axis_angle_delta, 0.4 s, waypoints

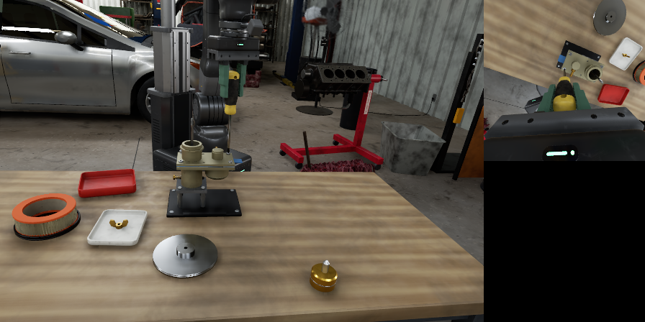R 360 -250 286, 1 0 -100, -28 -96 -1, 31. Base. Camera 862 -846 439, -56 73 -39, 77 63 7

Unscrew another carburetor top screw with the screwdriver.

position: 0.0 0.1 -0.2; rotation: -0.01 0.01 1.00 55.1; gripper: 2.2
base: 0.0 0.0 0.0
